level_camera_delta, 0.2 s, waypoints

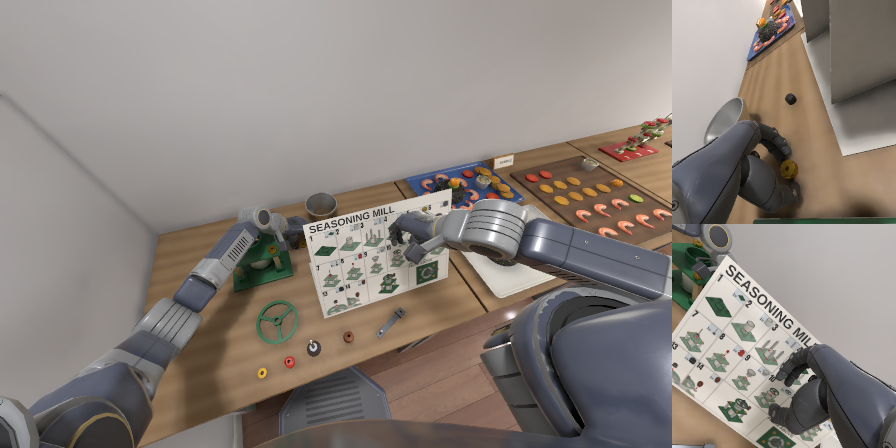R 162 460 286, 1 100 0, -41 0 91, 32, tips 15 23 124, 24 70 125, 6 70 125, -10 40 66, -21 39 60. L -119 677 443, 0 100 0, -81 0 -59, 37, tips 15 -20 124, 24 -72 125, 6 -73 125, -10 -41 65, -21 -40 59. Base. Camera 691, 0 79 62, 100 0 0

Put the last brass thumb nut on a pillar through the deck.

R500500500500500500499t500500500i500499500m500500500r500500500l500500500 L500500500500500500492t500496500i500504500m500505500r500500500l500500500 B500500500
